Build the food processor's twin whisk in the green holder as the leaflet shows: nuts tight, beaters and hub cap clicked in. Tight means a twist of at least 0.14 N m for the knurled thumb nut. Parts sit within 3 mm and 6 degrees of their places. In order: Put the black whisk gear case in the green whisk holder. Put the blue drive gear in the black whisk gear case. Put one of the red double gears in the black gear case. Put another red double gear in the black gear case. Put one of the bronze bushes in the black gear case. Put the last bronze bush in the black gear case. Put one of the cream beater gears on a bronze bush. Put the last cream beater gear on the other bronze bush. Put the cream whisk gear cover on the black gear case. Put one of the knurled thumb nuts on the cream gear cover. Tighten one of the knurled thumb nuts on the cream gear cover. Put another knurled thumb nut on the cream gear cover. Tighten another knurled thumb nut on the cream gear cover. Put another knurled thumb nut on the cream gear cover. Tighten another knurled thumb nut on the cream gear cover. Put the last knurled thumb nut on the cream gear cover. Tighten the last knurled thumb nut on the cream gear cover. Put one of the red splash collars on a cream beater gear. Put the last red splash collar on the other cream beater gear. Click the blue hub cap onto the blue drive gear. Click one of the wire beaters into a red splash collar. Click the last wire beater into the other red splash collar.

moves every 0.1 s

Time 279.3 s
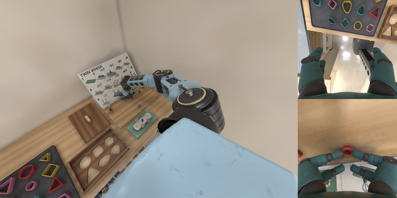C551 R457667398483595525418500443018t519483609i519518610m481513609r481487609e523580345 L396598195500600500556500583112t519566631i519434631m481434631r481566631e430558128 E444551

Ri500500499m500495500r500505500
Rm500495500r500505500
Rm500495500r500505500
Rm500495500r500505500
Rt500501499i500498499m500499499r500501499
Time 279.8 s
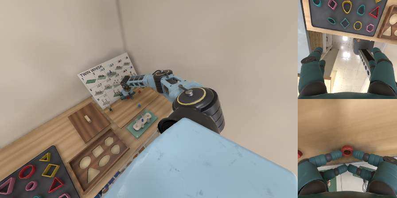C551 R457667398483595525418500443019t519482609i519518609m481507609r481493609e523580345 L396598195500600500556500583112t519566631i519434631m481434631r481566631e430558128 E444551

Rt500503498i500495497m500498497r500502497
hold
R501498499m500497498r500503498
Rt500502500i500498500
R501498500
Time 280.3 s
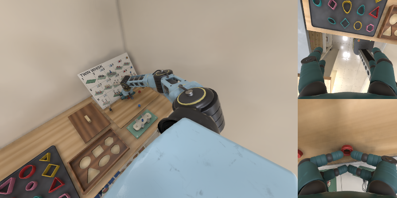C551 R457667398483595525418500443013t519485608i519514607m481506608r481494608e523580345 L396598195500600500556500583112t519566631i519434631m481434631r481566631e430558128 E444551

R501497500t500502500i500498499m500497498r500503498
Ri500497499
R501497499r500504498
hold
Rt500502499m500496498
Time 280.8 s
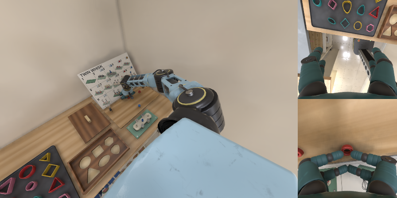C551 R457666398483595525418500443013t519485608i519514608m481506608r481494608e523579346 L396598195500600500556500583112t519566631i519434631m481434631r481566631e430558128 E444551

hold
hold
R501492500
R501483498
R505470494500498500500
R512462486500496500500
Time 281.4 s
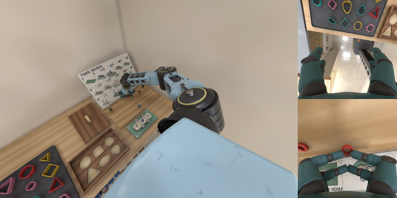C551 R458660397482595525418500443012t519485608i519514608m481506608r481494608e527577347 L396599195500600500556500583112t519566631i519434631m481434631r481566631e431558128 E444551

R523466473500494501500t500503498i500495497m500495497r500505497
R533476460500492500500r500506496
R540488451500490500500t500504498i500493496m500494496
R543495447499489500500t500505497i500492495m500493495r500507495
R544499446499489500500m500492494r500508494
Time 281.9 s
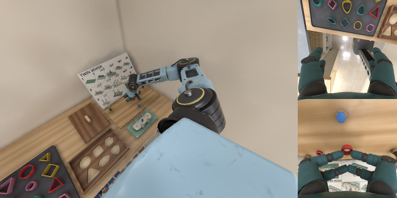C551 R472652379478595524426501432012t519485608i519514608m481506608r481495608e548567349 L396598195500600500556500583112t519566631i519434631m481434631r481566631e430558128 E444551

R544501446498489500500t500506496i500491494
R544501446498489499500m500492494
R544500446499489499500r500508494
R542500448499490499500
R538501452499491500500
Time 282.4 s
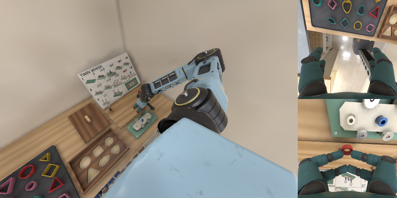C551 R490652357476595521438501422012t519485608i519514608m481506608r481495608e565556344 L396598195500600500556500583112t519566631i519434631m481434631r481566631e430558128 E444551

R529504464499493500500
R520506475499495500500
R511506487t500505497i500492495m500493495r500507495
Rt500503498i500495497m500496497r500504497
R502501498499499500500t500502499i500496498m500497498r500503498
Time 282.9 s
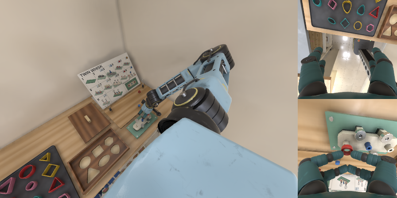C551 R497654349474595518442500419012t519485608i519514608m481506608r481494608e569552342 L396599195500600500556500583112t519566631i519434631m481434631r481566631e430557128 E444551

hold
hold
hold
R502501501
R502502502501500500500
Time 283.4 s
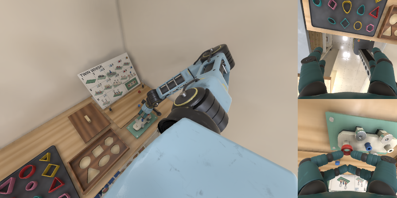C551 R497654349474595518443500418012t519485608i519514608m481506608r481494609e569552342 L396598195500600500556500583112t519566631i519434631m481434631r481566631e430557129 E444551

R502503501
R501503500
R501504499
R501505499
R501506499
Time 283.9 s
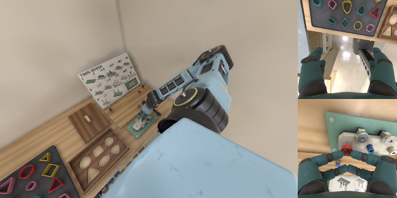C551 R497656349474595518443500418012t519485608i519514608m481506608r481494609e569553343 L396598195500600500556500583112t519566631i519434631m481434631r481566631e430557129 E444551

R501508499
R501508500
R501507500
hold
hold
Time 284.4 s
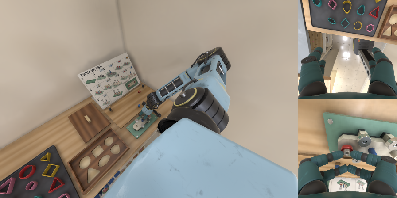C551 R497659349474595518443500418012t519485608i519514608m481506608r481494609e567555343 L396598195500600500556500583112t519566631i519434631m481434631r481566631e430557128 E444551

hold
Rt500502499i500497498m500497498r500503498
R501500499t500501499i500499499m500499499r500501499
Rt500499500i500501500m500501500r500499500
R501498500t500496500i500503500m500503500r500497500
R501491501500501500500t500494500i500506500m500505500r500495500
R499484507500504500500t500493500i500508500m500515500r500485500
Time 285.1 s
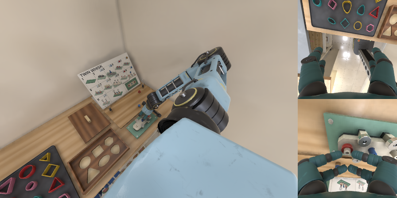C551 R497658349475595519442501418019t519482608i519516608m481509609r481491609e568554343 L396599195500600500556500583112t519566631i519434631m481434631r481566631e430557128 E444551

R494484524501512501500t500496500
R489489544501520502500t500498501i500503501
R485494562502528502500
R483497571503532502500
R482498575503535502500
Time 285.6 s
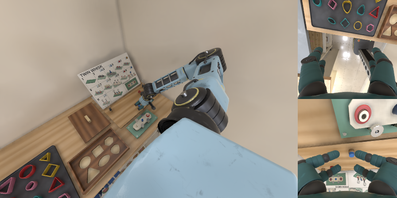C551 R492654369480594527421500439029t519477609i519522609m481522609r481478609e565557345 L396598195500600500556500583112t519566631i519434631m481434631r481566631e430558129 E444551

R482498576504536502500e466522512
R483497576504536502500
R483497575505535501500
R484500570505534501500
R486504561504531500500
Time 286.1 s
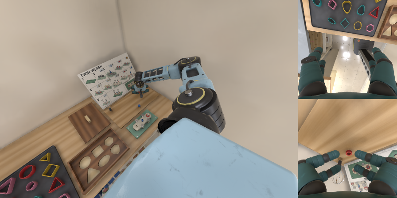C551 R485654402495593538401500488029t519477609i519522609m481523609r481478609e547567349 L396599195500600500556500583112t519566631i519434631m481434631r481566631e430558128 E444551

R491512541504522500500
R496518521503513500500
R500515507
hold
R501502499501501500500
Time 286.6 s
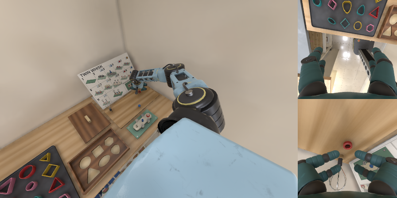C551 R483659413504592540400500509029t519477609i519522609m481523609r481478609e535574348 L396599195500600500556500583112t519566631i519434631m481434631r481566631e431558128 E444551

hold
hold
R500504503
R500509507
R501514510
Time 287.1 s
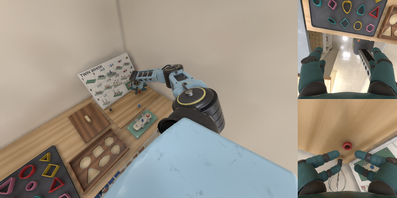C551 R483661414504591540400500509029t519477609i519522609m481523609r481478609e533575348 L396599195500600500556500583112t519566631i519434631m481434631r481566631e430558128 E444551

R501516510
R501515507
R501512504
R501507501
hold
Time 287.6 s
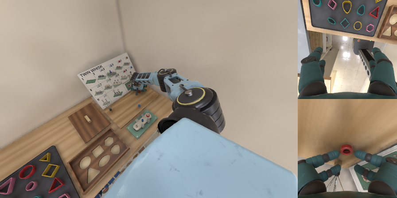C551 R483667417504591540400500509029t519477609i519522609m481523609r481478609e527579346 L396599195500600500556500583112t519566631i519434631m481434631r481566631e430558128 E444551

hold
hold
R501499498500499500500
hold
hold
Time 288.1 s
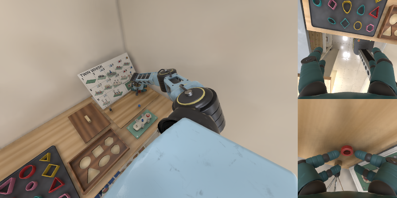C551 R483667417504591540400500508029t519477609i519522609m481523609r481478609e527579346 L396599195500600500556500583112t519566631i519434631m481434631r481566631e430558128 E444551

hold
Rt500505500i500495500m500495500r500505500
hold
Rt500505500i500495500m500495500r500505500
Rt500505500i500495500m500495500r500505500
Rt500501500i500500499m500495500r500505500
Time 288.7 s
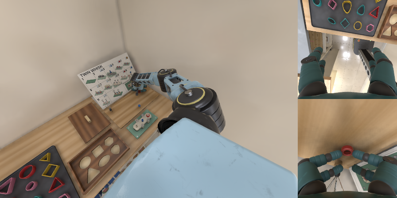C551 R483667417504591540400500508018t519483610i519517610m481517609r481483609e527579346 L396599195500600500556500583112t519566631i519434631m481434631r481566631e430558128 E444551

Ri500500499m500495500r500505500
Rt500499499m500495500r500505500
Rm500495500r500505500
Rm500495500r500505500
Rm500495500r500505500
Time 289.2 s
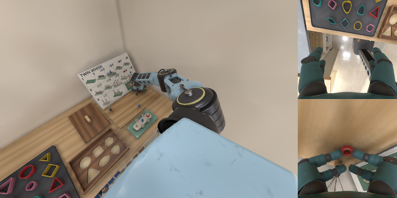C551 R483667417504591540400500508020t519482609i519518609m481510609r481491609e527579346 L396599195500600500556500583112t519566631i519434631m481434631r481566631e430558128 E444551

Rm500495500r500505500
Rt500501499i500499499m500499499r500501499
Rt500503498i500496498m500498497r500502497
hold
Ri500496498m500497498r500503498
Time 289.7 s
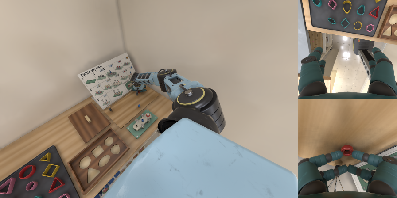C551 R483667417504591540400500508016t519484608i519516608m481507608r481494608e527579346 L396599195500600500556500583112t519566631i519434631m481434631r481566631e430558128 E444551

R501499499t500502500i500497499
R501498499
R501498499
R501498499t500502500i500498500
R501497499i500497499m500496498r500504498
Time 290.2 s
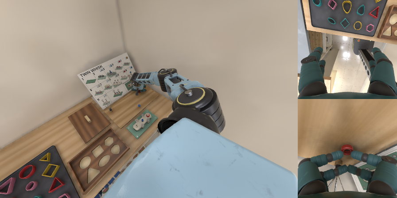C551 R483667417504591540400500508013t519485608i519514608m481506608r481494608e528579346 L396599195500600500556500583112t519566631i519434631m481434631r481566631e430558128 E444551

Rt500502499
hold
Rt500502499
hold
hold
R500492497
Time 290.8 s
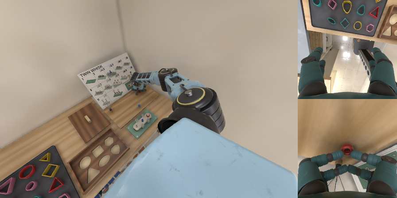C551 R483666417504591540400500508013t519485608i519514608m481506608r481494608e528579347 L396599195500600500556500583112t519566631i519434631m481434631r481566631e430558128 E444551

R500484494
R500475488501498500500
R499470482500495500500t500503499i500496499m500496498r500504498
R497467477500485500500t500503498i500495498m500495497r500505497
R495467473500475500500t500504498i500494497m500494496r500506496
